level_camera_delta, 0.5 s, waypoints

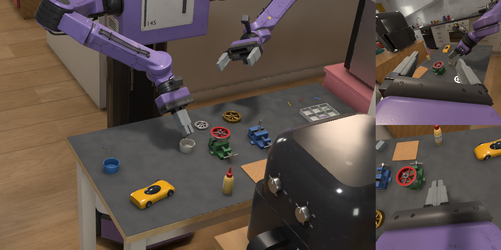R 70 1025 1508, 45 67 -59, -80 0 -61, 3. L 207 891 1693, -40 7 -91, -81 43 39, 94. Camera 1092, 4 55 83, 100 -7 0

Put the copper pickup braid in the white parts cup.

R510508503499498499503 L500500500
